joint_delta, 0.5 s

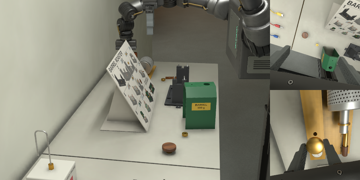R joints 104 30 -126 64 -68 23 35, 637 -378 113, 1 0 -100, -100 -1 -1, 38. L joints 156 24 -139 94 -78 56 139, 474 305 458, 0 0 -100, 0 -100 0, 110. Torso joints 837. Base. Camera 422 1604 754, 8 -92 -38, -100 -8 -3

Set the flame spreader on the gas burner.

R622530534647416517471495 L500500501501500500502500 B500500500
